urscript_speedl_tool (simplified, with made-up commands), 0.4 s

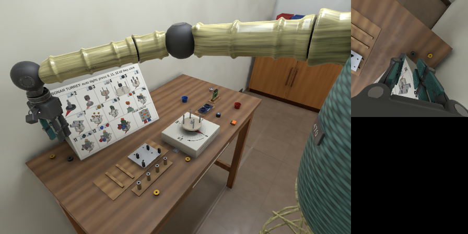R -427 490 566, 3 100 4, -95 2 33, 30. Base. Camera 648, 0 59 81, 100 0 0

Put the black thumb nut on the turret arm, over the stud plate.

speedl(in_tool([0.040, 0.040, 0.151, 0.02, -0.02, 0.19]), a=5)
rq_move(187)
set_base([0.000, 0.000, 0.000])
